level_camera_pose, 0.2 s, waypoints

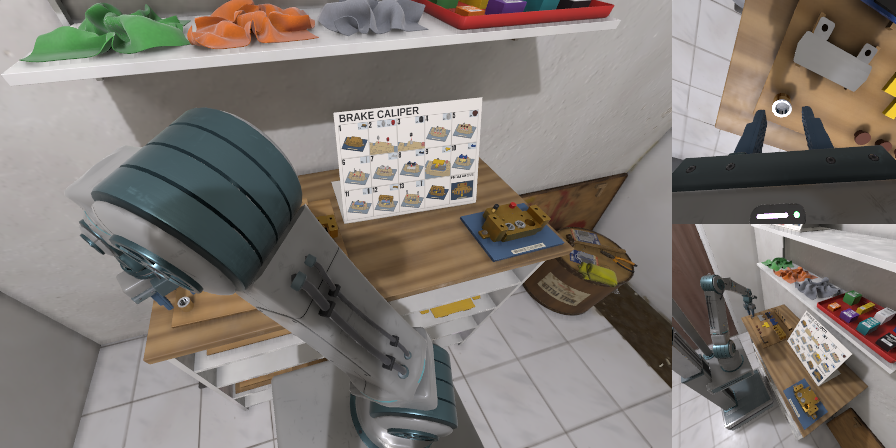R -334 549 279, 1 100 0, 72 -1 69, 41. Base. Head -15 49. Camera 611, 0 75 66, 100 0 0
R416637320501600500572499569041 B500500500 E500500

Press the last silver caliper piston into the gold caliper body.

R415638320501600500573500568041 E501500
